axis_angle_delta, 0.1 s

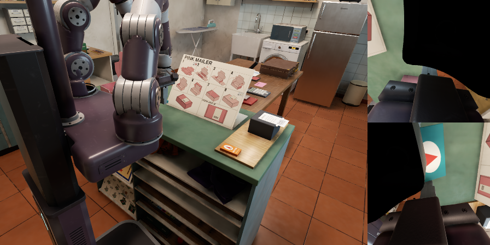R 353 44 143, -1 -2 -100, 100 0 -1, 0. L 350 167 143, 1 1 -100, -100 0 -1, 0. Base. Camera -238 -632 551, 64 59 -50, 70 -72 4

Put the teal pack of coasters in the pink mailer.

right position: 0.1 0.4 0.1; rotation: 0.95 -0.30 0.00 0.8
left position: 0.0 -0.3 0.0; rotation: -0.98 -0.17 0.05 0.7
base: -0.1 0.5 0.0
